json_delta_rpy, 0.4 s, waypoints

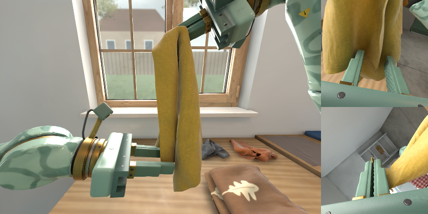R 534 -26 1260, 24 89 -39, -47 -25 -85, 2. L 472 -9 1015, 20 -96 -22, -98 -20 0, 34. Base. Head 0 14. Camera 281 0 1179, 97 0 -25, 0 -100 0

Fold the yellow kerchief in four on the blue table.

{"right": {"position": {"x": -0.1, "y": 0.1, "z": 0.1}, "rotation": {"roll": -0.1, "pitch": 0.0, "yaw": 0.0}, "grip": 0.00}, "left": {"position": {"x": -0.2, "y": 0.0, "z": 0.4}, "grip": 0.00}, "base": {"forward": -0.1, "left": 0.0, "turn_left": 0.0}}
